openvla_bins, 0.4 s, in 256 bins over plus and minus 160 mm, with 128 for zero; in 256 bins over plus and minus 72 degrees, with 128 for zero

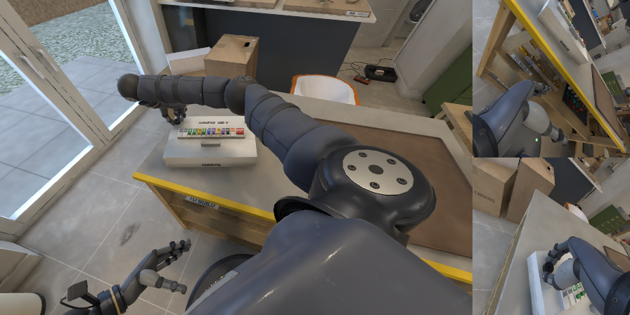R -239 -151 697, 0 60 80, 59 -65 49, 21, tips 15 27 124, 23 62 125, 6 64 126, -10 43 56, -22 42 51. L -134 272 448, 98 3 20, 16 46 -88, 96, tips 15 12 123, 21 -106 124, 4 -106 125, -13 -107 122, -28 -104 102. Base. Head -43 53. Camera 544, 0 -61 -80

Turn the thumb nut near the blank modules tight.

127 128 128 128 95 85 86 128 124 128 128 133 128 128 133 128 128 127 131 128 126 130 128 128 128 128 128 128 255 128 128 128 128 128 128 128 128 128 128 128 128 128 128 128 128 128 128 128 128
